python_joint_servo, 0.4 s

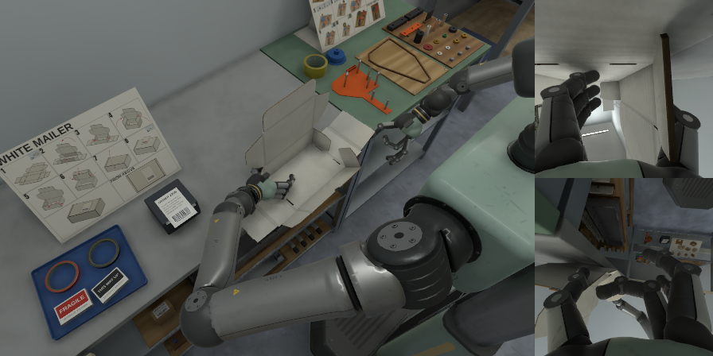R joints 79 84 -121 116 -21 22 -67, 380 -256 22, 17 74 -65, -97 3 -22, 21, tips 0 -61 145, 23 35 147, 0 -23 105, -23 58 147. L joints 53 59 -85 103 -19 14 -46, 525 100 41, 27 -82 -50, 96 24 13, 70, tips 0 45 145, 23 -42 147, 0 -43 147, -23 -43 146. Torso joints 744. Base. Camera 59 516 961, 43 -35 -83, -65 -76 -2
right.servo_j([1.381, 1.473, -2.110, 2.019, -0.366, 0.381, -1.174])
right.gripper.move(0.021)
right.move_thumb(0.000, -0.061, 0.145)
right.move_index(0.023, 0.035, 0.147)
right.move_middle(0.000, -0.023, 0.105)
right.move_ring(-0.023, 0.058, 0.147)
left.servo_j([0.932, 1.026, -1.488, 1.789, -0.325, 0.248, -0.811])
left.gripper.move(0.070)
left.move_thumb(0.000, 0.045, 0.145)
left.move_index(0.023, -0.042, 0.147)
left.move_middle(0.000, -0.043, 0.147)
left.move_ring(-0.023, -0.043, 0.146)
torso.move(0.744)
base.move(0.000, 0.000, 0.000)

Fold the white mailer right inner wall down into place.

right.servo_j([1.259, 1.521, -2.156, 2.274, 0.040, 0.022, -1.279])
right.gripper.move(0.030)
right.move_thumb(0.000, -0.069, 0.144)
right.move_index(0.023, 0.034, 0.147)
right.move_middle(0.000, -0.022, 0.098)
right.move_ring(-0.023, 0.057, 0.146)
left.servo_j([0.898, 1.013, -1.506, 1.771, -0.279, 0.219, -0.867])
left.gripper.move(0.068)
left.move_thumb(0.000, 0.043, 0.145)
left.move_index(0.023, -0.040, 0.149)
left.move_middle(0.000, -0.043, 0.146)
torso.move(0.743)
